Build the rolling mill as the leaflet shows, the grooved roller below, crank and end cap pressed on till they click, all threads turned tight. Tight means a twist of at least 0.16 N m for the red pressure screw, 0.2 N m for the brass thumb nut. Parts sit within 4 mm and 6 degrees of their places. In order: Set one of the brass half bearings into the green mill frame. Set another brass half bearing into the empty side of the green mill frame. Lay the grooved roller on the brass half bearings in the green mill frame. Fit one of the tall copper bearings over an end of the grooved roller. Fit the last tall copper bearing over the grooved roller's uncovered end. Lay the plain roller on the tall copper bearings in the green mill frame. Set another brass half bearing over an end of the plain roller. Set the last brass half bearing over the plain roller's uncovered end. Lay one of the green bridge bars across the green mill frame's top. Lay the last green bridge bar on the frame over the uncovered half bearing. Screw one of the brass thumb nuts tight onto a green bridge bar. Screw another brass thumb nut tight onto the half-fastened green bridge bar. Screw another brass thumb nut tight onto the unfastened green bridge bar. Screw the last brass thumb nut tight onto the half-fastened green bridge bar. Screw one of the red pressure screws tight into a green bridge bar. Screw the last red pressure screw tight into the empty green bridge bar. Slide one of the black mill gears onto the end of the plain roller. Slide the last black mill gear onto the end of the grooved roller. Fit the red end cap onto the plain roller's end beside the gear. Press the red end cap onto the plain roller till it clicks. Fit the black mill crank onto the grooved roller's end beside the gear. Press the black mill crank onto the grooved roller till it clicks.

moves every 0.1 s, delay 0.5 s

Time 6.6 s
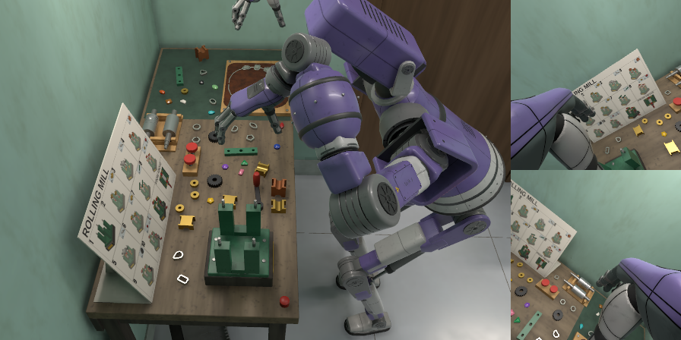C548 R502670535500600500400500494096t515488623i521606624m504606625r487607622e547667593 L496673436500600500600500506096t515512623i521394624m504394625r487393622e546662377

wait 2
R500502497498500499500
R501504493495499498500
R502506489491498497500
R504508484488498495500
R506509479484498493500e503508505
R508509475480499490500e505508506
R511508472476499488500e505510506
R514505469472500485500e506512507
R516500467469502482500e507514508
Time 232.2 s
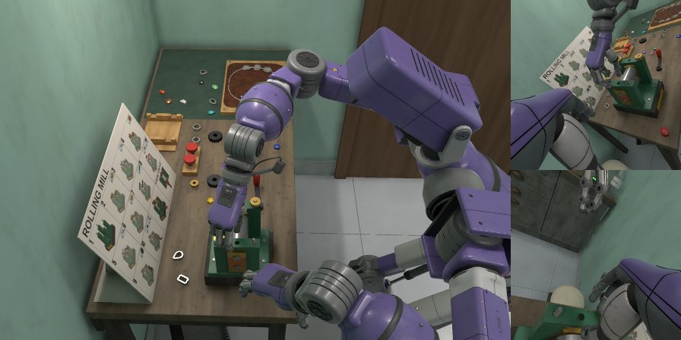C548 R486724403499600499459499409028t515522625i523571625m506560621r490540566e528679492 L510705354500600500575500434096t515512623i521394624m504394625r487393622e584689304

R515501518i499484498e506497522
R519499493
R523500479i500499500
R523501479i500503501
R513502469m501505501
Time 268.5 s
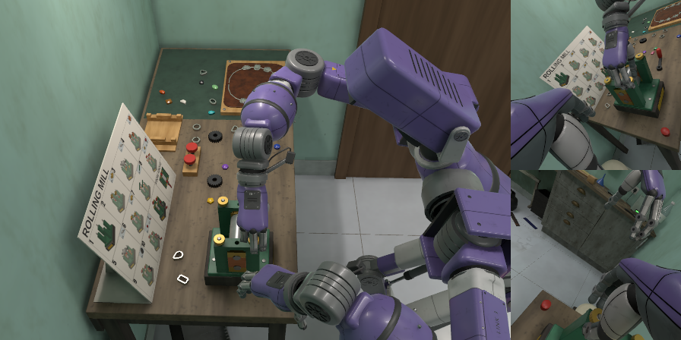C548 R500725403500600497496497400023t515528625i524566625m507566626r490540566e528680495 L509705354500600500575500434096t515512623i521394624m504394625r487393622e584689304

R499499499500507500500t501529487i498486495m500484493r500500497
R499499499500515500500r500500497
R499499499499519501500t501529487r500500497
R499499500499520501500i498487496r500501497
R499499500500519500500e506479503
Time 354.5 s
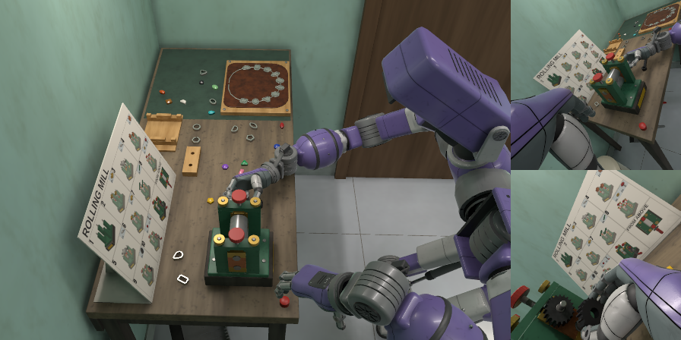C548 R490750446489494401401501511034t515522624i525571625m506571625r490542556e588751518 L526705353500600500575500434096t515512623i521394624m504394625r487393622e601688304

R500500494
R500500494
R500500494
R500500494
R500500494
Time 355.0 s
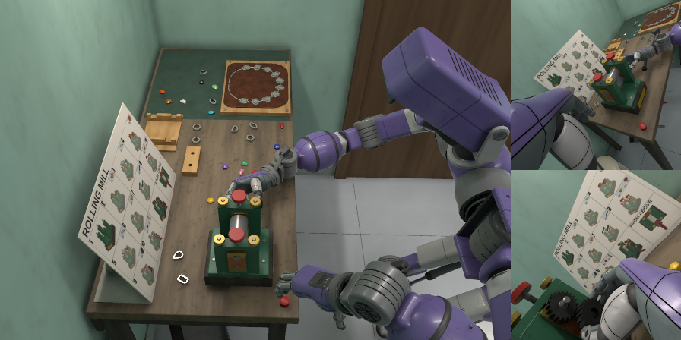C548 R490750443489494401401501511034t515522624i525571625m506571625r490542556e588751517 L526705353500600500575500434096t515512623i521394624m504394625r487393622e601688304

R500500494
R500500494
R500500495
hold
hold
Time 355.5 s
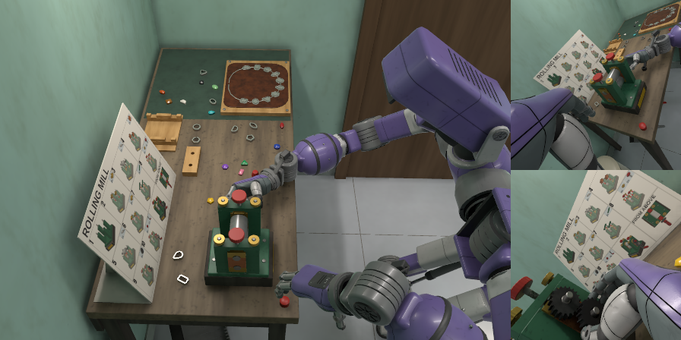C548 R490750440489494401401501511034t515522624i525571625m506571625r490542556e587752515 L526705353500600500575500434096t515512623i521394624m504394625r487393622e601688304

R500500500
hold
R500500499
hold
R500500500
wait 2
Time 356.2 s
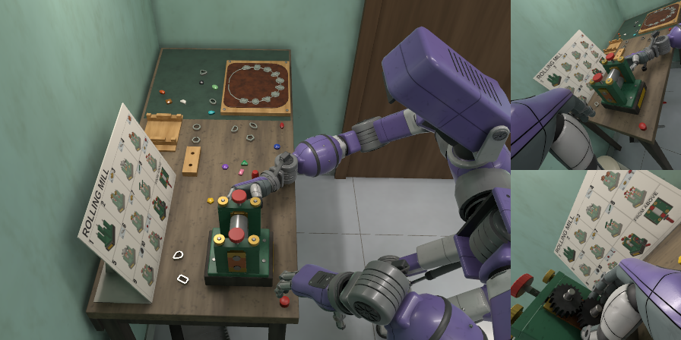C548 R490750439489494401401501511034t515522624i525571625m506571625r490542556e586752515 L526705354500600500575500434096t515512623i521394624m504394625r487393622e601688304

hold
Rt503524493i498488497m499488496r500501500
Rt501509498i499495499m500495499
Rt500499500i500501500m500501500r500499500
Rr500499500
Rt500499500i500502500m500502500
Rt500499500i500502500m500502500
Rt500495500i500505500m500505500r500500501
Rt500491500i500509500m500509500r500499505
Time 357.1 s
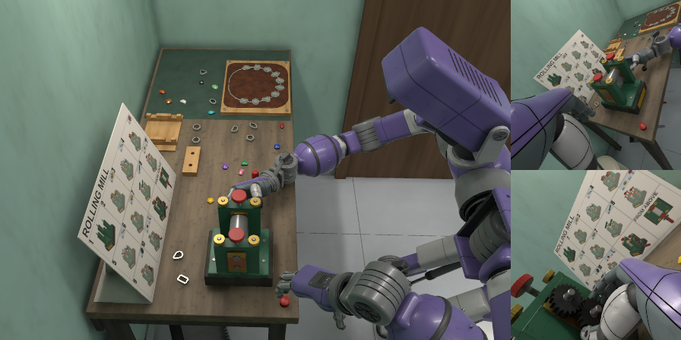C548 R490750439489494401401501511036t515520624i524571625m506571625r490543556e586752515 L526705353500600500575500434096t515512623i521394624m504394625r487393622e601688304

Rt500493500r500499505
Ri499504500r500499506
Rr500499505
hold
R500499501t500504500i500498500m500498500r500500503
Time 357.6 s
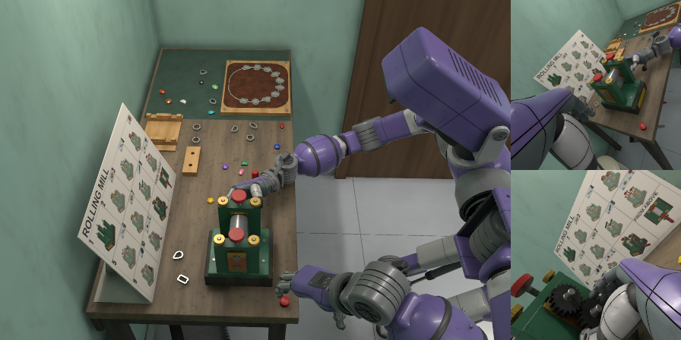C548 R490750439489494401401501511045t515516624i524576625m506576625r490542557e586752515 L526705353500600500575500434096t515512623i521394624m504394625r487393622e601688304

R500491506t500508500i500492500m500492500r500500501
R500479513501499500500t500503500i500499500m500499500
R501463521507496500500t501511499i500495500m500495499r500500499
R502452527515492500500t500503500i500496500m500496500r499500500
R504444525521489500500t500503500i500495500r500500501
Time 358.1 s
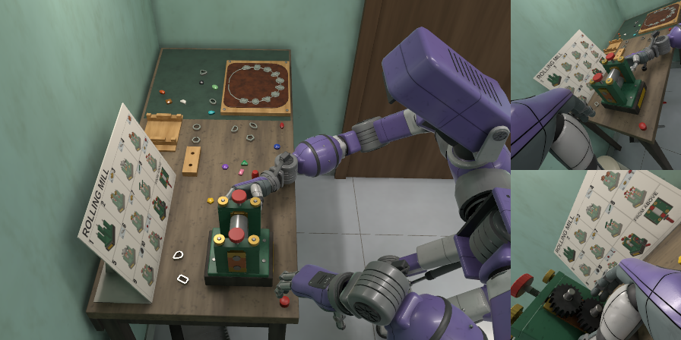C548 R490750439489494401401501511056t515511624i524582625m506582625r490540565e586752515 L526705353500600500575500434096t515512623i521394624m504394625r487393622e601688304

R508441517523487500500t500498500i500499500m500499500r500500501
R512449501523488500500t501511498i500494499m500495499r500500499e485430520
R515459485523488501500t500500501i500498500m500498500r500500499e483443506
R518469466526486504500t500504500i500497500m500497500e475451492
R520477450529484506500t499496501i500501501m500501501r500500501
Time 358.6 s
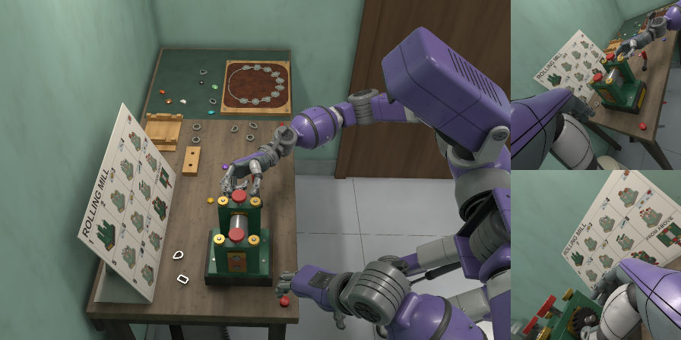C548 R491734448497508400400500503039t515521624i524575625m506575625r490540566e582737529 L526705354500600500575500434096t515512623i521394624m504394625r487393622e601688304

R522487439532483509500i500501500
R522496434534481511500m500501500
R522506431534480514500e459461443
R521513433532481516500e464462435
R522520433529482517500e471468430
